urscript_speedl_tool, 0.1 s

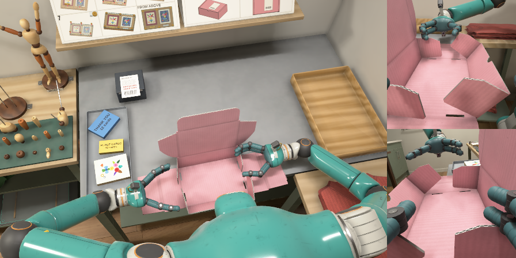R 182 1070 509, -97 6 -22, -22 5 98, 73, tips 0 -47 146, 12 45 147, -12 42 147. L -72 1049 405, 96 9 25, 25 4 -97, 126, tips 0 75 146, 12 -74 147, -12 -74 146. Base. Camera 1944, 0 85 52, 100 -1 0

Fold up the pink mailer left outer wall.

speedl(in_tool([0.000, 0.000, 0.000, 0.00, 0.00, 0.00]), a=5) # right
rq_move(101) # right
set_thumb([0.000, 0.000, 0.000]) # right
set_index([0.000, 0.000, 0.000]) # right
set_middle([0.000, 0.014, 0.001]) # right
speedl(in_tool([-0.006, -0.043, 0.145, -0.12, 0.06, 0.05]), a=5) # left
rq_move(0) # left
set_thumb([0.000, 0.000, 0.000]) # left
set_index([0.000, 0.000, 0.000]) # left
set_middle([0.000, 0.000, 0.000]) # left
set_base([0.000, 0.000, 0.00])
